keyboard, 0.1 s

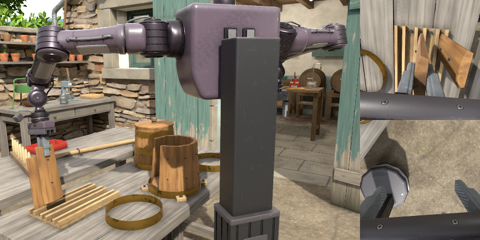R 461 271 1474, 0 100 0, 96 1 27, 110. L -520 340 1108, 9 99 -12, -83 15 54, 16. Base. Camera 594, 0 19 98, 100 1 0

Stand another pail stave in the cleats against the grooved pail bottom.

L> d4 r6 w4 e2 x16
